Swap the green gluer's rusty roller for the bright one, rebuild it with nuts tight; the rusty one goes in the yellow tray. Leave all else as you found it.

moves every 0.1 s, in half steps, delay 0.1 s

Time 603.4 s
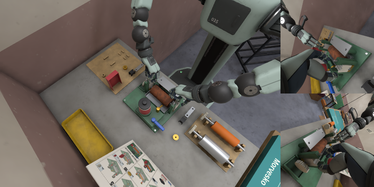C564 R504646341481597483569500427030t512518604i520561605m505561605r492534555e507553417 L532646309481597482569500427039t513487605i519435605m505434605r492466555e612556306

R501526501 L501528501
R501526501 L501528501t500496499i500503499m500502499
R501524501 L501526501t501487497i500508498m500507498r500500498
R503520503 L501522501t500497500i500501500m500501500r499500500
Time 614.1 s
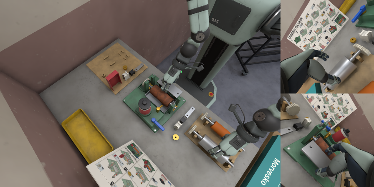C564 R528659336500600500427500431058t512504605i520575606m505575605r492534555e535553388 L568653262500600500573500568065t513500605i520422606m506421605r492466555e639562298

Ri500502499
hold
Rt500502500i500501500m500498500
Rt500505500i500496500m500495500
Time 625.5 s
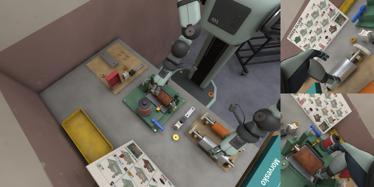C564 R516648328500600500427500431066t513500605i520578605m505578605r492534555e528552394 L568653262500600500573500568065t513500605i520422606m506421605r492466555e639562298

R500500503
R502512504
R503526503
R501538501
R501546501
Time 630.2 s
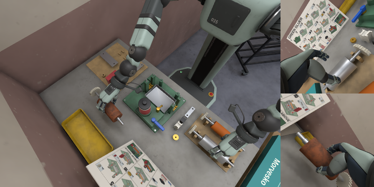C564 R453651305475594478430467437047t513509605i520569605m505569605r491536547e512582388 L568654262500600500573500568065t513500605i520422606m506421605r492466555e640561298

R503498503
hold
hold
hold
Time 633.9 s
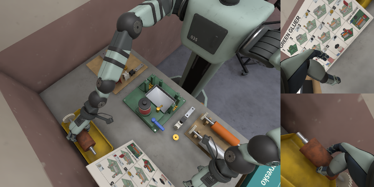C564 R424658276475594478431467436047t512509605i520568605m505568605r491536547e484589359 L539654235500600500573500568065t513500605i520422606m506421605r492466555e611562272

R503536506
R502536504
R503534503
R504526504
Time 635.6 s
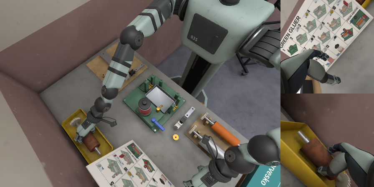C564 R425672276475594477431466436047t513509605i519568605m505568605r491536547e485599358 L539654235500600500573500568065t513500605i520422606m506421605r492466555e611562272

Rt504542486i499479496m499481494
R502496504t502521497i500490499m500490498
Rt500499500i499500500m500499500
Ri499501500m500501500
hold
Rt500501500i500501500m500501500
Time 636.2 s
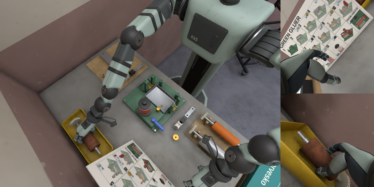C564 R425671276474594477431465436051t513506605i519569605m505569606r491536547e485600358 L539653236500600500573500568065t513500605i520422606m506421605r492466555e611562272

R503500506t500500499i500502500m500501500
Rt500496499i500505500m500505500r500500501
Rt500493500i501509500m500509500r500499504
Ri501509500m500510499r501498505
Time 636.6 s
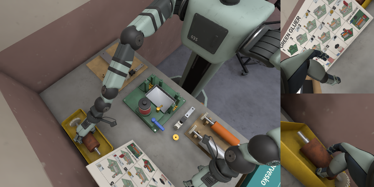C564 R425671276474594477431466436054t513506604i519572605m505572606r491536547e485600358 L539654236500600500573500568065t513500605i520422606m506421605r492466555e611562272

Rt500497501i500504500m500505500r501498506
Rt500501500m500501500r500499505
Ri500498500m500497500
Ri500497500m500497500
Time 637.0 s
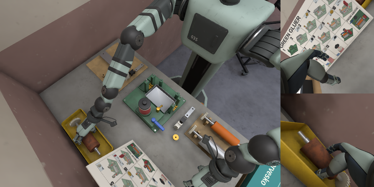C564 R425671276475594477431466436068t512500605i520580605m505580605r492533553e485600358 L539654236500600500573500568065t513500605i520422606m506421605r492466555e611562272

Rr500500501
R502496504
R500494503
R499484504
R500472506
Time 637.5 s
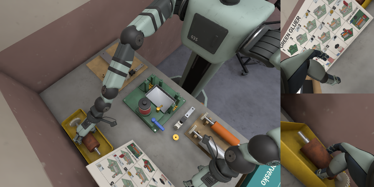C564 R425671276475594477431466436064t513501604i520577605m505578605r491534555e485600358 L539654236500600500573500568065t513500605i520422606m506421605r492466555e611562272

R499454504
R502444504
R498442520501502499500
R493448543504502496500
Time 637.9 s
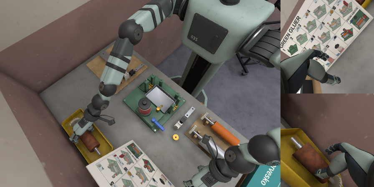C564 R424663276474594477431465436063t513501604i520577605m505578605r491534555e484592359 L539654236500600500573500568065t513500605i520422606m506421605r492466555e611562272

R487460575505500491500
R481476605508500491500
R478488624510500490500
R479498628511500488500
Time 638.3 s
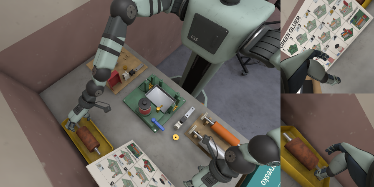C564 R422654291478596481430471435063t513501604i520577605m505578605r491534555e479576369 L539654235500600500573500568065t513500605i520422606m506421605r492466555e611562272

R481502630510500490500
R481506630510500490500
R479510628510500490500
R479512628511500488500e476488584
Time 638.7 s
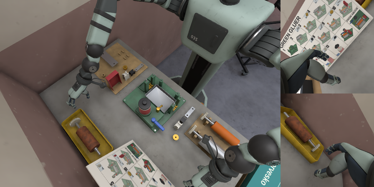C564 R418655322487598488428482433063t513501604i520577605m505578605r491534555e471564391 L539653236500600500573500568065t513500605i520422606m506421605r492466555e611562272

R481514630511500488500e481492583
R481514630510500490500
R482514622510500490500
R483516612510500490500
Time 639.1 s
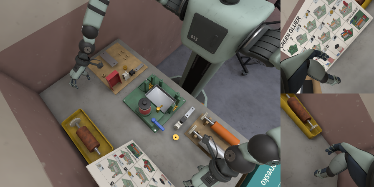C564 R414658346494600494427492432063t513501604i520577605m505578605r491534555e468562405 L539653236500600500573500568065t513500605i520422606m506421605r492466555e611562272

R487512591507500493500
R490508567504500496500
R497504538503500497500
R499500516
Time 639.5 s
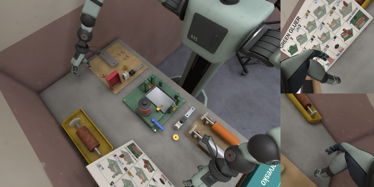C564 R411661366500600499427499432063t513501604i520577605m505578605r491534555e468563416 L539653236500600500573500568065t513500605i520422606m506421605r492466555e611562272

hold
hold
hold
hold
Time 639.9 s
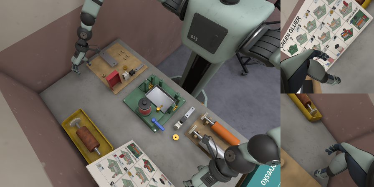C564 R411661368500600500427500432063t513501604i520577605m505578605r491534555e468563417 L539653236500600500573500568065t513500605i520422606m506421605r492466555e611562272

hold
R501500499
hold
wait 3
B495500500
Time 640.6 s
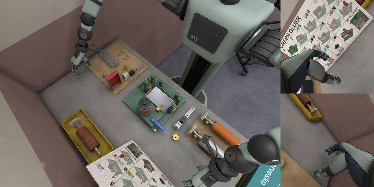C564 R411661367500600500427500432063t513501604i520577605m505578605r491534555e468563417 L539653236500600500573500568065t513500605i520422606m506421605r492466555e611562272

B484500500
B469500500
B455499500
B446499501
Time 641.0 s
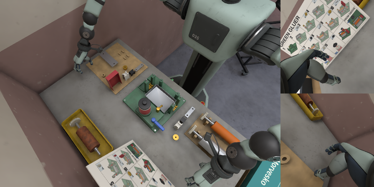C564 R415662371501600500427501432063t513501604i520577605m505578605r491534555e473563422 L543654239500600500573500568065t513500605i520422606m506421605r492466555e616561276

B444499501
R500500500 B447499500
B456500500
B468500500
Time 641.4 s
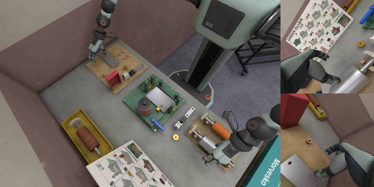C564 R434660389500600499427499432063t513501604i520577605m505578605r491534555e490563438 L562653257499600499573501568065t513500605i520422606m506421605r492466555e633562293

B483500500
hold
hold
hold
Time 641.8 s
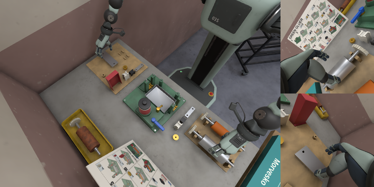C564 R440661394500600500427500432063t513501604i520577605m505578605r491534555e496563443 L568653263500600500573501568065t513500605i520422606m506421605r492466555e639562298

hold
hold
hold
hold
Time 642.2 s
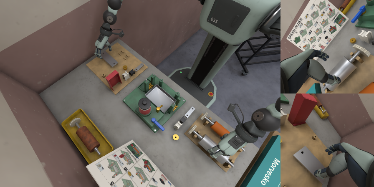C564 R439661394500600500427500432063t513501604i520577605m505578605r491534555e496563444 L568653263500600500573500568065t513500605i520422606m506421605r492466555e639562299

hold
hold
hold
L504502501
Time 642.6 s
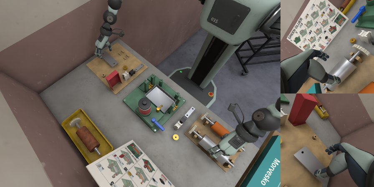C564 R439661394500600500427500432063t513501604i520577605m505578605r491534555e496563443 L568654262500600500573500568065t513500605i520422606m506421605r492466555e639562299

L507506498
L506510500
L503512500
L501510501
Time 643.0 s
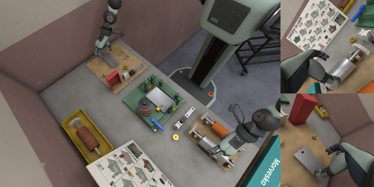C564 R439661394500600500427500432063t513501604i520577605m505578605r491534555e496563444 L568655262500600500573500568065t513500605i520422606m506421605r492466555e639562298

L501504501
L501500501
hold
hold
hold
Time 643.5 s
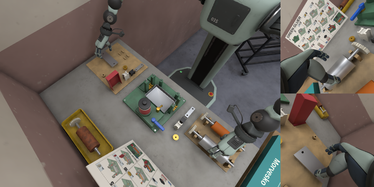C564 R439661394500600500427500432063t513501604i520577605m505578605r491534555e496563444 L568656262500600500573500568065t513500605i520422606m506421605r492466555e639563298

hold
L503500500
L504500498
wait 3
L502512504
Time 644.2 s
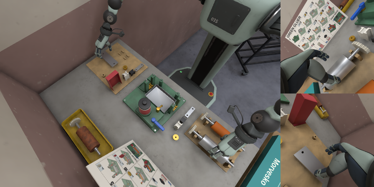C564 R439661394500600500427500432063t513501604i520577605m505578605r491534555e496563444 L569657262500600500573500568065t513500605i520422606m506421605r492466555e639563298

L502526507
L502540504
L501544501
L501542501
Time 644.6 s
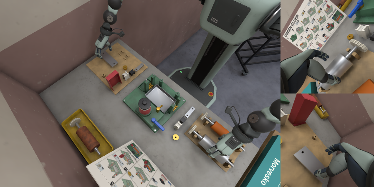C564 R439661394500600500427500432063t513501604i520577605m505578605r491534555e496563444 L568662263500600500573500568065t513500605i520422606m506421605r492466555e637566296

L501532501
L501516501500500500500
L501504501
hold
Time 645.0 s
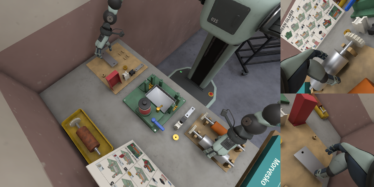C564 R439661394500600500427500432063t513501604i520577605m505578605r491534555e496563444 L569669262500600500573500568065t513500605i520422606m506421605r492466555e635570294

hold
Lt500497500i500502500m500504500
Lt500495500i500503500m500505500
Li500503500m500505500
Lt500495500i500503500m500505500
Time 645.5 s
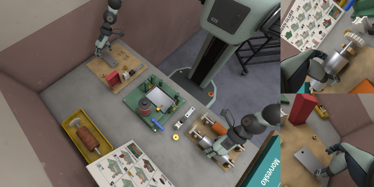C564 R439661394500600500427500432063t513501604i520577605m505578605r491534555e496563444 L569669262500600500573500568059t513497605i520424606m506425605r492466555e635570294

Lt500496500i500503500m500505500
Lt500496500i500503500m500505500
Lt500496500i500504500m499500500
Lt500496500m500499500
Lt500501500i500504500
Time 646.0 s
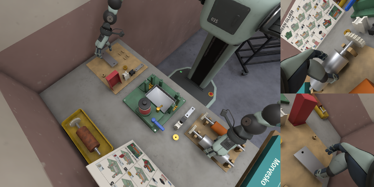C564 R439661394500600500427500432063t513501604i520577605m505578605r491534555e496563444 L568669262500600500573500568051t513492605i520428606m505428605r492466555e635570294

Lt501486499i499506500m500509499r500500499
Lt502470493i499514498m499517496r500500498
Lt504458486i498521497m499522494
L503496503r500500498
L501490501t504458485i498523496m500524493r500500498
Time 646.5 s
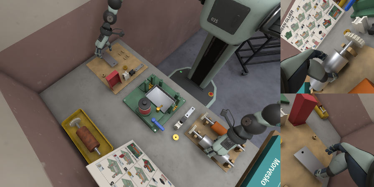C564 R439661394500600500427500432063t513501604i520577605m505578605r491534555e496563444 L569669263500600500573500568047t513489604i520429605m505429605r492466553e635570294

L501480501t504459485r500500498
L501464501r500500498
L497444503
L495424509m499523493r500500498
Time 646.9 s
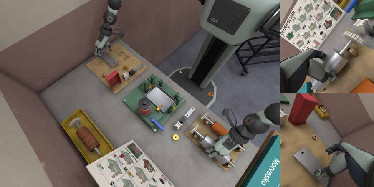C564 R439661394500600500427500432063t513501604i520577605m505578605r491534555e496563444 L569665262500600500573500568047t513489605i520430606m506430605r492466551e636568295

L485410522
L472402539e495450528
L458406557r500499498
L446416570
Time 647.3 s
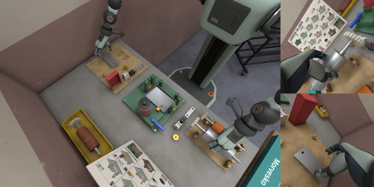C564 R439661394500600500427500432063t513501604i520577605m505578605r491534555e496563444 L564647268500600500573500568047t513489605i520430606m506430605r492466549e638558300

L439430580
L434442586
L431456589501498499500r500499499
L430464593
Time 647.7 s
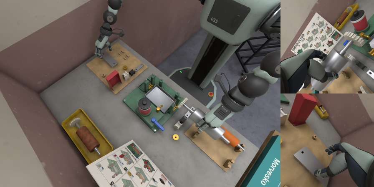C564 R439661394500600500427500432063t513501604i520577605m505578605r491534555e496563444 L550634285500600500573500568047t513489605i520430606m506430605r492465548e628547309

L430474593
L430484593e420492545
L428492592
L428502592
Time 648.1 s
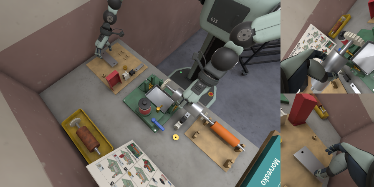C564 R439661394500600500427500432063t513501604i520577605m505578605r491534555e496563444 L534630305500600500573500569047t513489605i520430606m506430605r492464547e612542319

L432516587
L438530582
L456540562
L476544538
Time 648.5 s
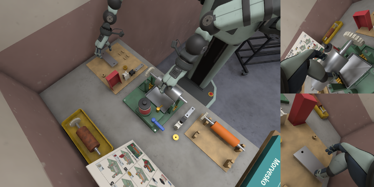C564 R439661394500600500427500432063t513501604i520577605m505578605r491534555e496563444 L518636323500600500573500569047t513489605i520430606m506430605r492464547e593545331

L493536513t502458485
L501522501
L504508498
L503500500
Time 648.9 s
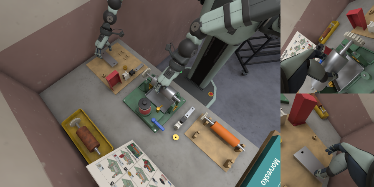C564 R439661394500600500427500432063t513501604i520577605m505578605r491534555e496563444 L516644326500600500573500569047t512489605i520430606m506430605r492464547e586550334

L501496501
hold
hold
hold
L506492500
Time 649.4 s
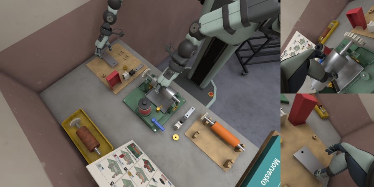C564 R439661394500600500427500432063t513501604i520577605m505578605r491534555e496563444 L516645326500600500573500569047t512489605i520430606m506430605r492464547e585550334

L504494501
L501504501497500497500
L499518501494500495500
L500530500
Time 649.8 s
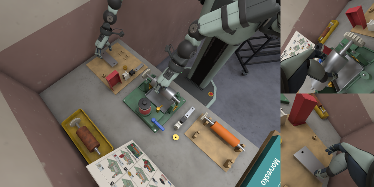C564 R439661394500600500427500432063t513501604i520577605m505578605r491534555e496563444 L516646326501600499573500569047t512489605i520430606m506430605r492464547e584551334

L503538500
L503542500
L504544501
L504542501
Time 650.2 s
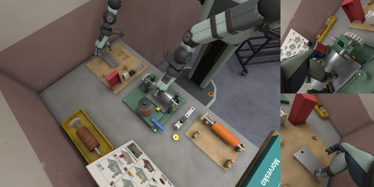C564 R439661394500600500427500432063t513501604i520577605m505578605r491534555e496563444 L515656326503600498573500569047t512489605i520430606m506430605r492464547e579556335

L503540500
L503532500
L504522501
L503508500
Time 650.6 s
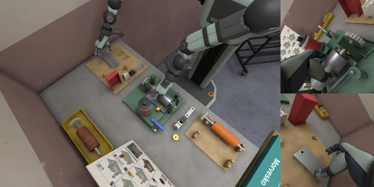C564 R439661394500600500427500432063t513501604i520577605m505578605r491534555e496563444 L515666326503600497573500569047t512489605i520430606m506430605r492464547e575563334

L504498501
hold
hold
R509512503t500503500i500499500m500498500
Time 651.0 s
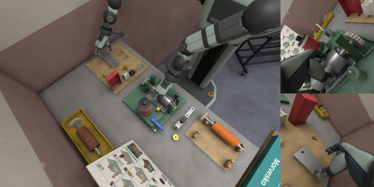C564 R439661394500600500427500432063t513501604i520577605m505578605r491534555e496563444 L515666326502600497573500569047t512489605i520430606m506430605r492464547e574564334

R513528504t500505500i500498500
R511540502t501515500i500493500m500493499r500500498
R507544501t500502500i500499500m500499500r500501500
R503540500t500497500r500500501
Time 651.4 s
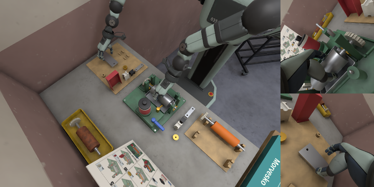C564 R441668395500600500427500432051t513510604i520573605m505573605r491534554e494566443 L515666326502600497573500569047t512489605i520430606m506430605r492464547e574564334

R503532500i500502500m500502500r500500501
R503516500
Lt505458484i499522496
hold
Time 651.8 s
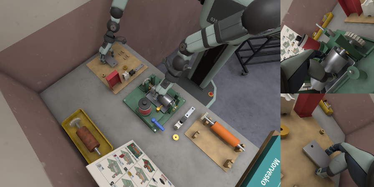C564 R441674395500600500427500432058t513505604i520575605m505575605r491534555e492571441 L515666326502600497573500569047t512489605i520430606m506430605r492464547e574564334

hold
hold
hold
R504496501
R506496500
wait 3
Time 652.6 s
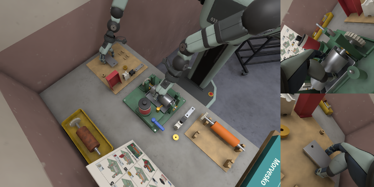C564 R441674394500600500427500432058t513504604i520575605m505575605r491534555e492571441 L516666326503600497573500569047t513489605i521430606m506430605r492464547e574564334

L503494500
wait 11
Rt500502500i500499500m500499500 L503498500t504465489i498518497m499519495
Rt500506500i500496500m500495500 Lt501486498i499507500m499508499
Ri500495500 Lt499500500i500499500m500499500
Rt500505500i500495500m500495500 Lt500501500
Rt500505500i500495500m500495500 L504498501i500499500m500499500
Ri500495500m500495500 Li500499500m500499500
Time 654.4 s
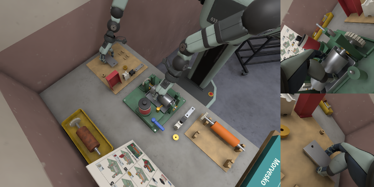C564 R441674395500600500427500432047t513510604i520569605m505569605r491534555e492571441 L515666326502600497573500569051t512492605i521428606m506428606r492464547e574564334

Rt499500500i501500500m500500501 Lt500501500i500497500m500498500
Rt500506500i500498500m500498500r500500499 Lt500505500i500494500m500494500r500501502
Rt501514498i499495499m500495498r500500497 Lt500509500i500491500m500491500r500501504
Rt501518497i499492499m500492498 Lt500507500m500493500r500501505
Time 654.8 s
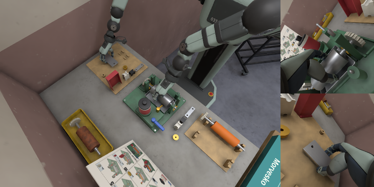C564 R441674395500600500427500432045t513511605i520568605m505568606r491534555e492571441 L516666326502600497573500569058t513495605i521423606m506424606r492465548e574564334

Lt500503500i499497500m500497500r500501505
Rt501517497i500490499m500490498r500500498 L503496500i499501500m500501500r500501504
Rr500500498 L503492500t500499500i499503500m500502500r500501503
Ri499490499r500500498 L503482500m500503500r500500502
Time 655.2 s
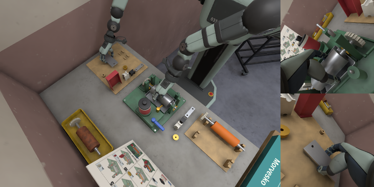C564 R441674395500600500427500432043t513512604i520568605m506568605r491534552e492571441 L516666326502600497573500569067t512500605i520419606m506420606r492466554e574564334

Rr500500498 L503472500i500503500
L503460500
R503496500r500501498 L503454500500502500500
R503488500 L506452497500510500500
